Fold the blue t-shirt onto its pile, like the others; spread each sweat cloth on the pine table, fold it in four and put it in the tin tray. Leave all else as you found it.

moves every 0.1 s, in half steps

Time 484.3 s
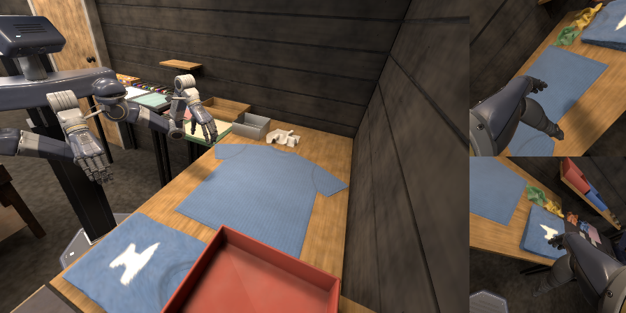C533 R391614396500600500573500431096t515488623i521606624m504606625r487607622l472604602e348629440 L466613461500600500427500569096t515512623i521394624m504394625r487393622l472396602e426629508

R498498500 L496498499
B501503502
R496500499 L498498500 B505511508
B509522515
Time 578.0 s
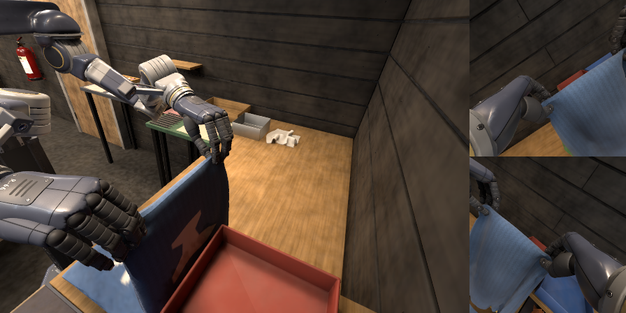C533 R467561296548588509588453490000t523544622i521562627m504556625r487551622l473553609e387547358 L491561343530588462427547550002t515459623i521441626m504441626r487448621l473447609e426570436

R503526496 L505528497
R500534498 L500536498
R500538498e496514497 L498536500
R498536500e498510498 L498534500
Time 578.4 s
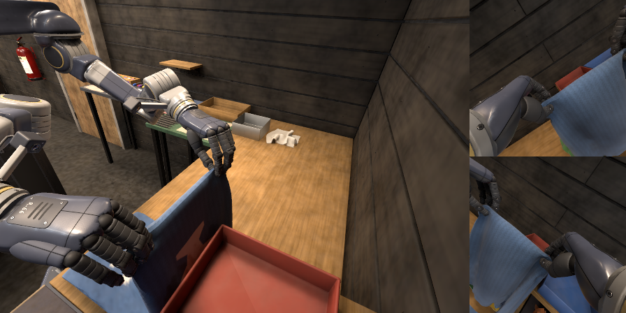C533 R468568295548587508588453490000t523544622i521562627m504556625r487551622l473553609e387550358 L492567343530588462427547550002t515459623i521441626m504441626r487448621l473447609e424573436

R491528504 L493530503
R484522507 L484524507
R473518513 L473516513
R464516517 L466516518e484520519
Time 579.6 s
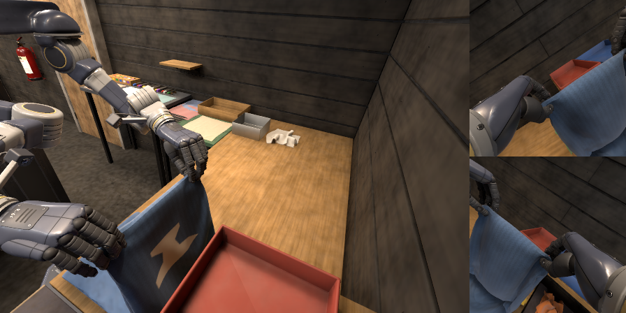C533 R451580304549587508587451490000t523544622i521562627m504556625r487551622l473553609e380561371 L475580351531587461428548549002t515459623i521441626m504441626r487448621l473447609e411589445

R471516513 L471516515498500498500
R473518513500500498500 L473518513
R473520513 L473520513
R473522513 L473522513500500498500
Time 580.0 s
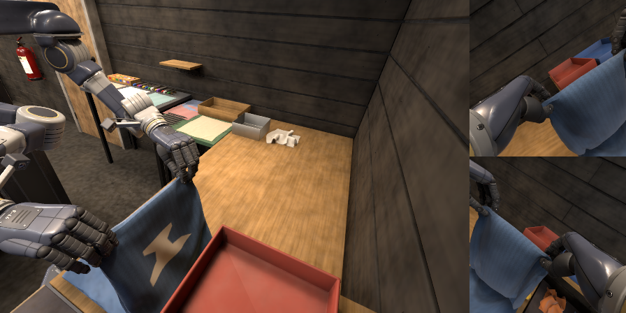C533 R446585307550586508586450490000t523544622i521562627m504556625r487551622l473553609e377565374 L470585354532586460428549549002t515459623i521441626m504441626r487448621l473447609e404594448

R473522511498500498500 L473522511
R473524511 L473524511
R475526511e486514511 L475526511498500500500
R475528511e488510512 L475526511498500498500
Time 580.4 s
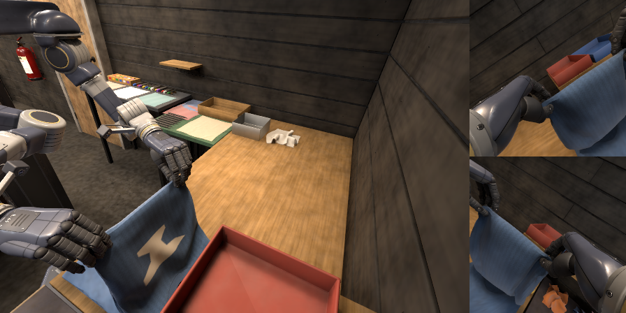C533 R441589309551585508586449490000t523545622i521562627m504556625r487551622l473553609e373569378 L465589357533586460429550549002t515459623i521441626m504441626r487448621l473447609e395599450

R475528511500500498500 L475526511
R475526511 L475528511
R476526510500500498500 L475528511498500498500
R475528511 L475528511
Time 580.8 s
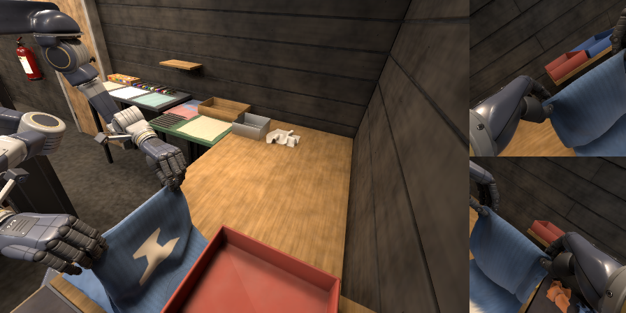C533 R436596312552585508585448490000t523545622i521562627m504556625r487551622l473553609e369573381 L460597360534585459430552548002t515459622i521441626m504441626r487448621l473447609e385604451

R473528511500500498500 L475526511
R476524510 L477524512
R485514505 L484514507
L494504501
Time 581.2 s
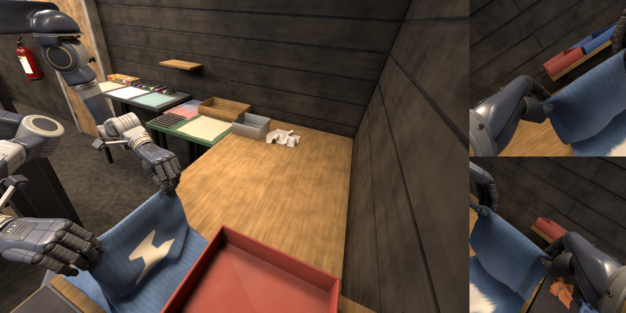C533 R432601314553584508585448490000t523545622i521562627m504556625r487551622l473553609e365576383 L456601362535584459430552548002t515459622i521441626m504441626r487448621l473447609e375606451

hold
hold
R498500502 L498498502498500498500
hold
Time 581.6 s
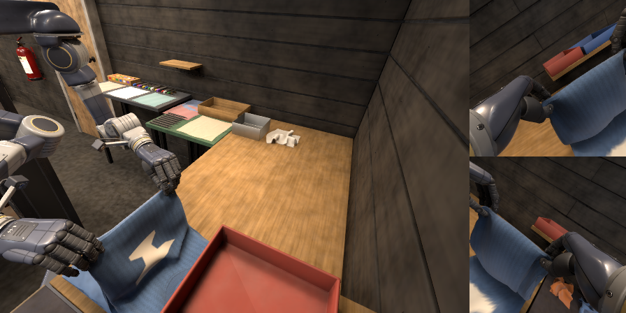C533 R432602314553584508585448490000t523545622i521562627m504556625r487551622l473553609e365576383 L456602362535584459430553548002t515458622i521441626m504441626r487448621l473447609e375606450

hold
hold
R498498500
hold
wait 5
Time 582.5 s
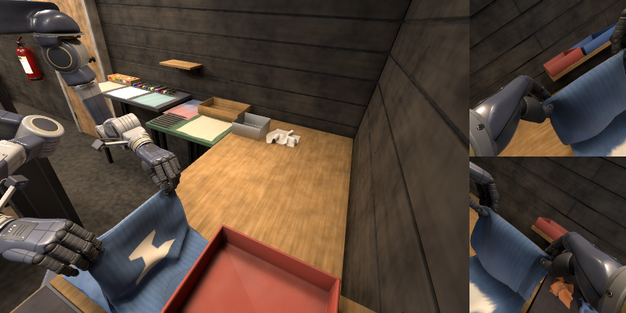C533 R432602314553584508585448490000t523545622i521562627m504556625r487551622l473553609e365576383 L455602362535584459430553548002t515458622i521441626m504441626r487448621l473447609e374606450

Re485522493
Re464548487
Re451560478
Re448560474 L498498500500500500500
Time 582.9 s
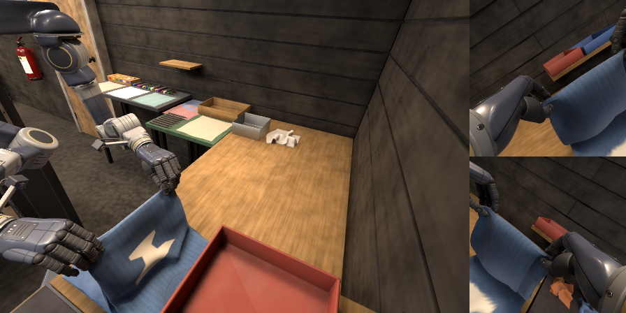C533 R432602314553585508585448490000t523545622i521562627m504556625r487551622l473553609e358585380 L456602362535584459430553548002t515458622i521441626m504441626r487448621l473447609e374606450

Re447554469
Re448550465
R498498500498500498500e448546461
Re451540458
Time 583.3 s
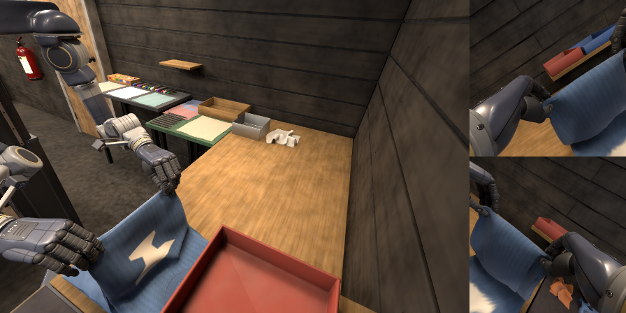C533 R432602314553584507585448491000t523545622i521562627m504556625r487551622l473553609e347596373 L456602362535584459430553548002t515458622i521441626m504441626r487448621l473447609e375606450

Re454534456
Re457528457
R495504503e460524464 L493502503
R486514508500500498500e454520477 L484512507
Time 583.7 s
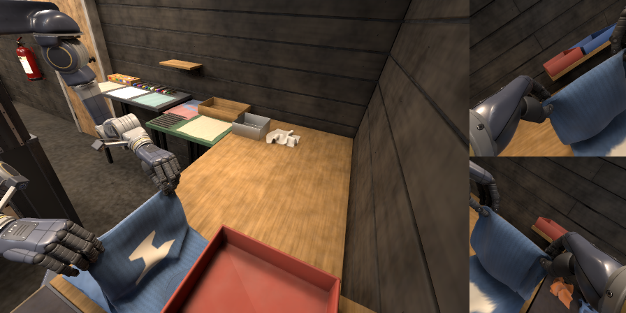C533 R431602314553584507585447490000t523545622i521562627m504556625r487551622l473553609e337603364 L455602362535584459430553548002t515458622i521441626m504441626r487448621l473447609e374606450

R477522512 L477522512
R473524513500500498500 L475524513498500498500
R473524513 L475524513
R473524511500500498500 L475524513
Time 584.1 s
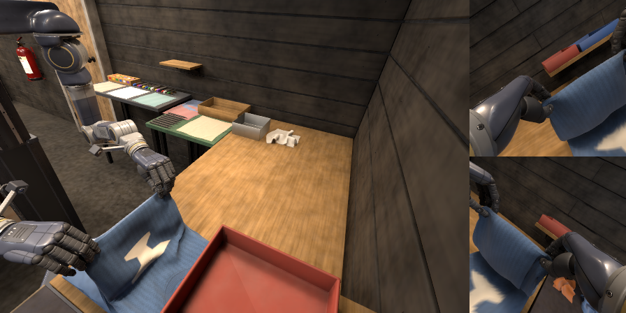C533 R427607317554584507584447490000t523545622i521562627m504556625r487551622l473553609e323606360 L450607364536583458431554548002t515458622i521441626m504441626r487448621l473447609e361608448

R475524511 L475524513
R475524511500500498500 L475524511498500498500
R475524511 L475524511e434490471
R475524511498500498500 L475526513
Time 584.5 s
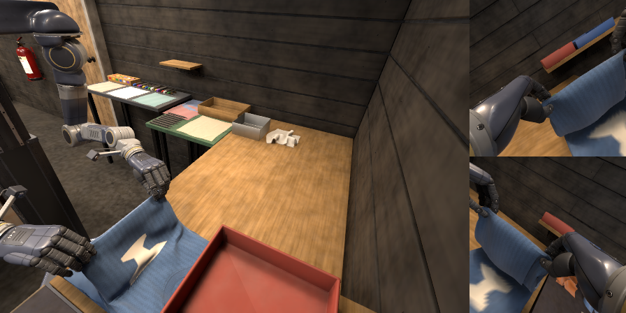C533 R421614319555583507583446490000t523545622i521562627m504556625r487551622l473553609e306607349 L445614367537583458431555547002t515458622i521441626m504441626r487448621l473447609e347606442

R475524513499500496500 L475524513
R475524515 L475526513
R475526513 L475524513498500498500
R477526514 L477526514
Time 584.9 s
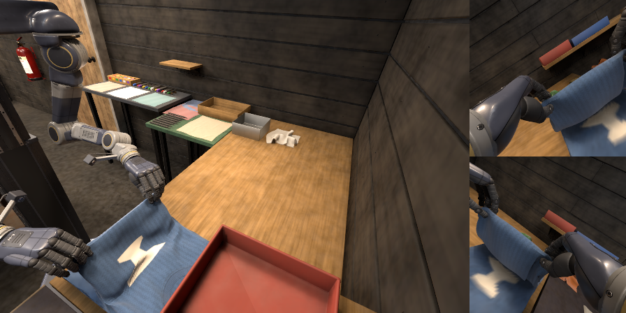C533 R416620322556582507583444490000t523545622i521562627m504556625r487551622l473553609e292604338 L439619369538582457432556547002t515458622i521441626m504441626r487448621l473447609e336604440

R475526513500498498500 L477526514
R475524513 L477524514
R475524513 L475524513498500498500
R477526514500500498500 L475526513
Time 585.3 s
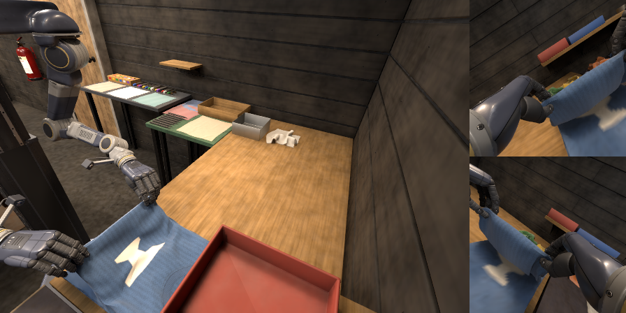C533 R411624324557582508582444491000t523545622i521562627m504556625r487551622l473553609e284599333 L435624372538582457432557547002t515458622i521441626m504441626r487448621l473447609e330601442

R477526514 L477526514
R477524514498500498500 L477526514498500498500
R477524514 L475526513
R475526513499500496500 L475526513498500498500
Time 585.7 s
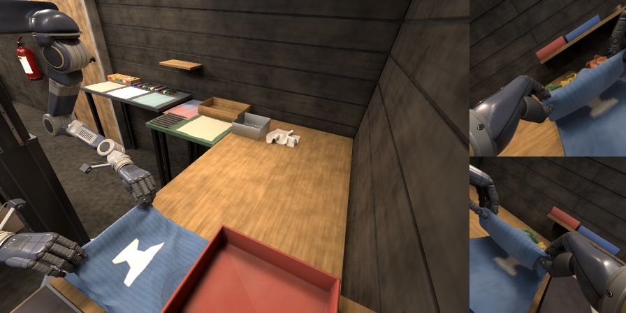C533 R406630327558581507581442491000t523545622i521562627m504556625r487551622l473553609e278595327 L430630374539581456433558546002t515458622i521441626m504441626r487448621l473447609e327599449

R475526511 L477526514498500498500
R478524510501500496500 L477524512498500498500
R480522510501500496500 L477524512498500498500
R479522512499500496500 L479524512498500498500
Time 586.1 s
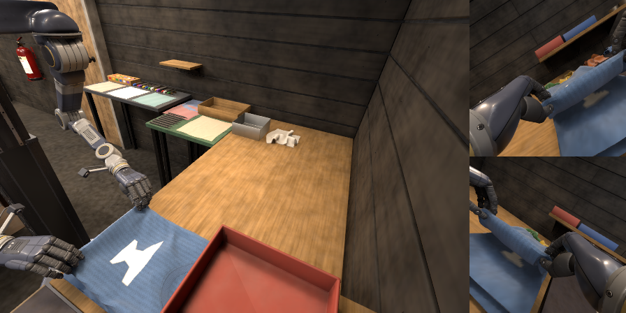C533 R401637329561579507579439491000t523545622i521562627m504556625r487551622l473553609e277588315 L425636377541579455434560546002t515458622i521441626m504441626r487448621l473447609e330598462

R479522514 L479526512498500498500
R479524512 L479524512498500498500
R479524512 L479524512498500498500
R480524510 L478522510
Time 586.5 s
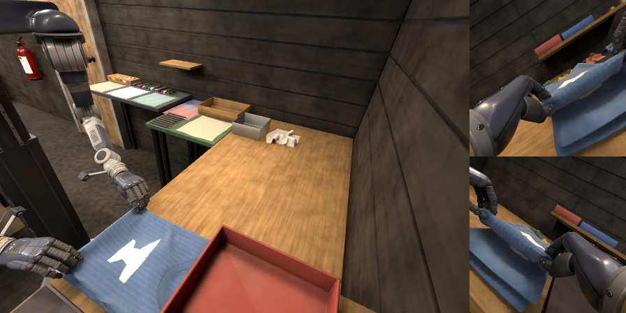C533 R397642332562578507579439491000t523545622i521562627m504556625r487551622l473553609e277586312 L421642380542578454435562545002t515458622i521441626m504441626r487448621l473447609e339597475

R480520508 L480520508
R484518507 L484518507
R488514508 L486516508
R490510508 L489510506
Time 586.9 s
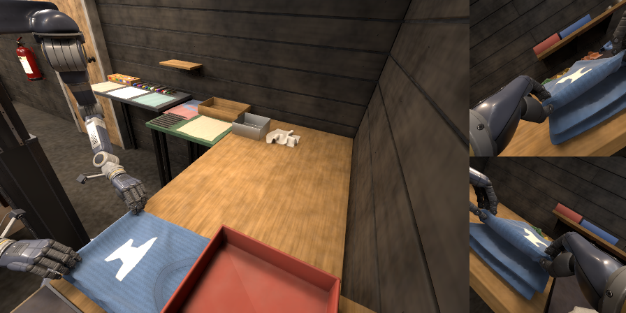C533 R394646333562578507579439491000t523545622i521562627m504556625r487551622l473553609e277585311 L418646381542578454435562545002t515458622i521441626m504441626r487448622l473447609e341596479

R491508506 L491508504
R493504503
L496502501
hold
hold
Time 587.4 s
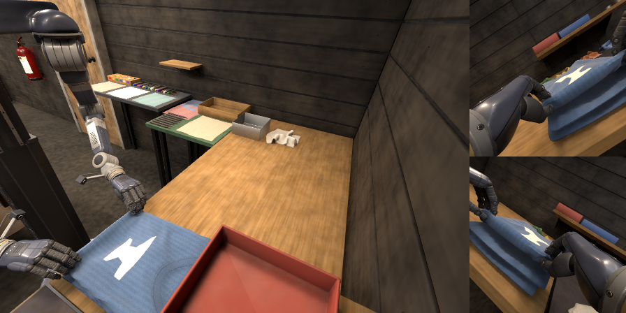C533 R393647333562578507579439491000t523545622i521562627m504556625r487551622l473553609e277585311 L417647381542578454435562545002t515458622i521441626m504441626r487448621l473447609e342596479

hold
hold
R500500502 L500498502
R502500502500500498500 L501500504
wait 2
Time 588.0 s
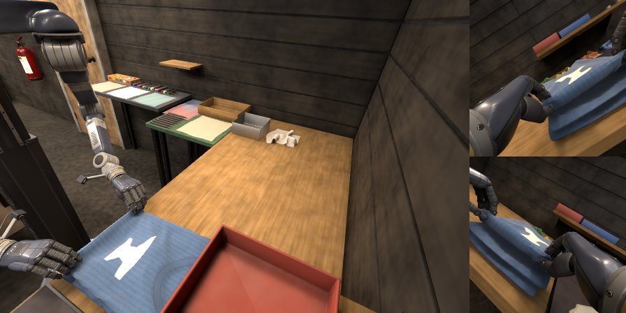C533 R393647334562578507578438491000t523545622i521562627m504556625r487551622l473553609e277585310 L417647381542578454435561545002t515458622i521441626m504441626r487448621l473447609e342596480

R498498502
hold
R496506501499500496500 L495506503497498495500
R491514502498500487500 L491514504492500488500
R487518506498500481500 L487518504489500484500
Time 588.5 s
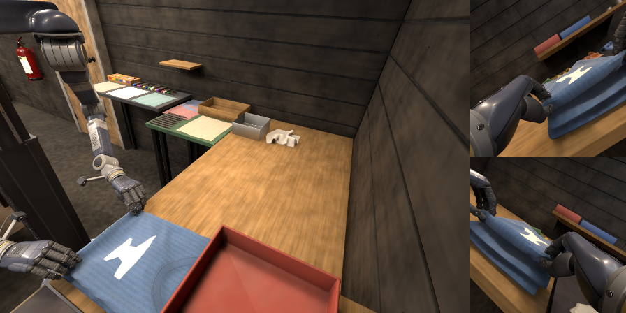C533 R392648334566575506575435491000t523545622i521562627m504556625r487551622l473553609e279585309 L416648382545575452438565543002t515458622i521441626m504441626r487448622l473447609e345596481

R485518505496500479500 L485518505487500483500
R485516505496500477500 L487516506487500481500
R487514506498500477500m500492497 L489512506487500481500
R491508504499500485500i498479492 L491508504490500488500
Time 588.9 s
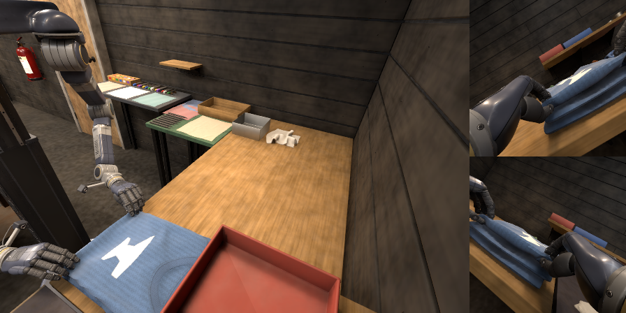C533 R390651335578563505563423492000t523545622i521562627m504556625r487551622l473553609e283588309 L414651382555563445448577536002t515459623i521441626m504441626r487448622l473447609e351597481

hold
Ri499479492m501492496
R498502500500500500500t497521490
hold
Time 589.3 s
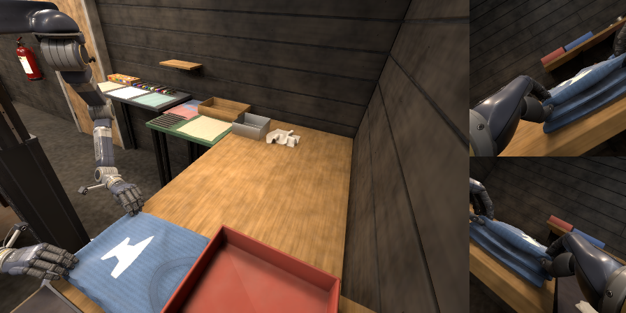C533 R390651335579561505561421493000t522545622i519562627m504556625r487551622l473553609e284589310 L414651382556561444449579535002t515459623i521441626m504441626r487448622l473447609e352597480

hold
Rt497519490 Lt503478490
Rt496511495i501484495m500495498r500502500l500502500 Lt502486495i499513496m500507497r500499500l500497500
Rt494498500i501492497m500499499r500506500l500506500 Lt500498500i500505498m500503498r501495500l500494500
Rt493491502i501496498m500502500r500507500 Lt500505502i500501500m500501499r501494500
Rt492491502r500506500l500506500 Lt500506501i500501499r501495500l500495500
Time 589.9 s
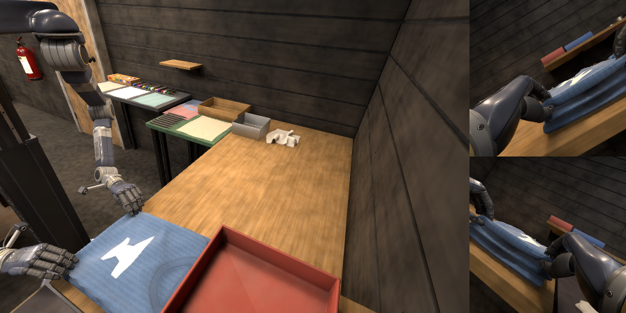C533 R390652335579561505561421493004t519540624i521560626m504557625r487556622l473557609e284589310 L414651382556561444449579535005t515461624i521441626m504440626r488443622l473442609e352597480

Rt494494501i500498499 Li500501499r500497500
R500500500t495491501i500501500m500504500r500504500l500505500 Lt500508501i500498499m500499499r500496500l500495500
R502498500i500502500 L502500500t499508501m500498499
R502496500t497489501i500505500m500506500r500505500l500505500 L502496500t499511501i500494500m500495499r500495500l500494500
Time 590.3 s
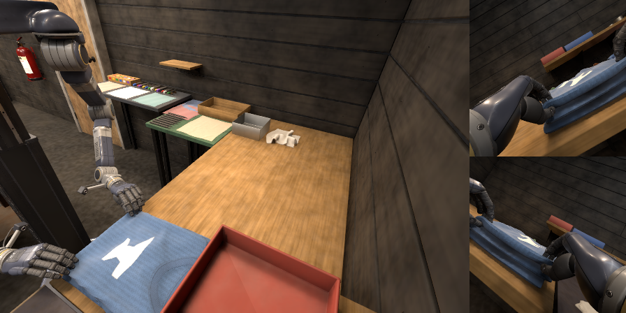C533 R390651335579561505561421493012t514534624i521560625m504561625r487561622l473563609e284589310 L414652382556561444449579535011t516465624i521439625m504440625r488439622l473437609e352597480

R500496500t498489500m500503500l500504500 L500494500t498511500i500496500
R498494500t499488500i500505500m500504500r500505500l500505500 L498494502t499511500i500496500m500495500r500496500l500495500e507498507
R491494504t499489500 L493496505t499510500r500497500e504496509
R484496509t500490500i500503500m500503500l500503500 L486496509t499510500i500498500m500497500r500497500l500497500
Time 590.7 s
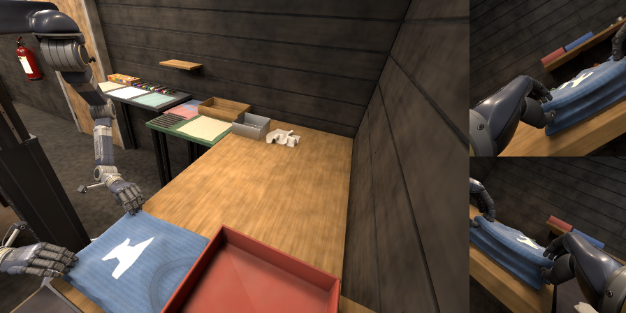C533 R390650335579561505561421493023t513527624i521565625m504566625r487566622l473568609e282588309 L414650383556561444449579535023t515473624i521435625m504435625r488435622l473432609e352597482

R477496514 L475496511t499508501i500498500
R471494515t501493501i500502500m500502500r500502500l500502500 L469494514t499508501i500498500m500498500r500498500l500498500
R466490518500500502500t502502501e483484495 L466492518502500500500t500504501l500499500
R464486517501500504500t502505500i500502500r500502500l500502500 L466486520504500503500t501497500i500498500m500498500r500498500l500498500
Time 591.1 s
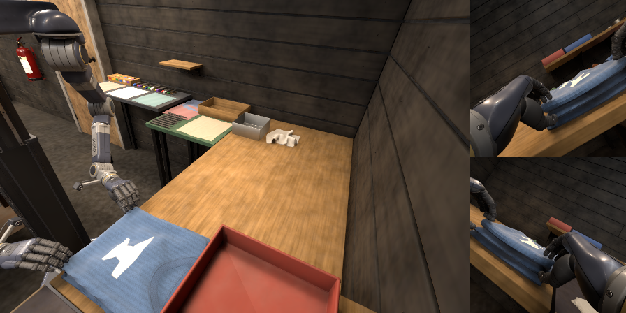C533 R383649338579562504562422493035t514519624i521568625m504568625r487569622l472571609e279586309 L407649386556562445449578535034t514481624i521432625m504432625r488431622l473429609e350594485

R461478511502498509500i500501500m500501500 L468476526505500507500t501495500l500499500
R463466503501500515500t500502500i500502500m500502500r500502500l500502500 L476466530506500511500i500498500m500498500r500498500l500498500
R470448496500500518500 L486448528509500514500
R482432490502500521500t500499500i500502500m500502500r500502500l500502500e450434486 L496432522513500519500t500501500i500498500m500498500r500498500l500498500e456450538
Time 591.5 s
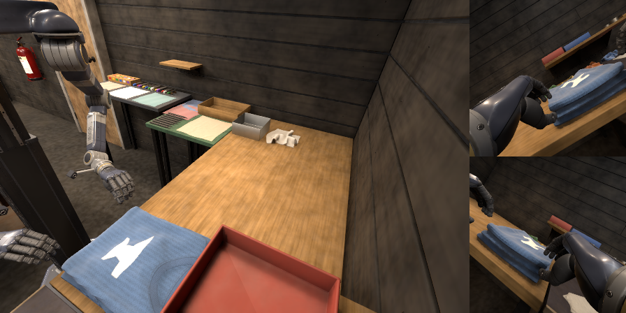C533 R375642339572569505569429492032t515523624i521570625m504570625r487571622l472573609e269576307 L402642392551569449443572539032t515477624i521430625m504430625r488429622l473428609e343586493

R495418483504500523500 L509420514514500521500t500501500e433454520
R503422482504500523500 L517422507513502519500e407466486
R503452493 L512452502e420482470
L504484501e454494473
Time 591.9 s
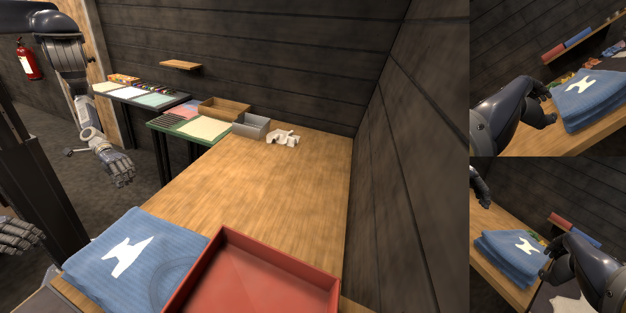C533 R375628336561579506579440490034t515522624i521571625m504571625r487572622l472574609e260566309 L404628394542579455435561545034t515478624i521429625m504428625r488428622l472426609e326579492

R502500500500498500500 Le471498480
L500502500e477500481
Le479500484
hold
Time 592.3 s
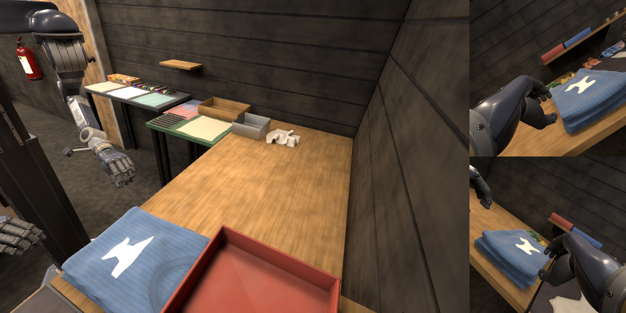C533 R375627336561579507580440491034t515522624i521571625m504571625r487572622l472574609e260565308 L404627394541579455435561545034t515478624i521429625m504428625r488428622l472426609e321578487

R500492498500502502500t500499500i500501500m500501500r500501500l500501500 L502494500502500502500t500501500i500499500m500499500r500499500l500499500e481500482
R505482495501502506500 L508482500503500505500e471500470
R510476492500500508500 L514474501505500507500
R510474490500500508500e480508539 L516474499504500509500
